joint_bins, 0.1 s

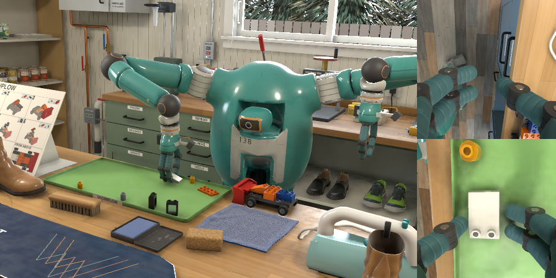R joints 91 83 -88 126 99 -75 71, 337 -264 28, -12 2 -99, 97 -20 -12, 37, tips 0 -28 146, 12 27 146, -12 26 147. L joints 106 89 -83 113 -70 90 25, 402 314 172, 0 0 -100, 94 -35 0, 18, tips 0 18 146, 12 -18 147, -12 -16 147. Torso joints 478. Base. Camera 1728 71 541, -95 -15 -26, -17 99 4

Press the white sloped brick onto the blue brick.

128 128 128 128 128 128 128 75 128 128 128 128 128 128 128 128 128 128 128 128 128 128 128 128 38 128 128 128 128 128 128 128 128 128 128 128 128 128
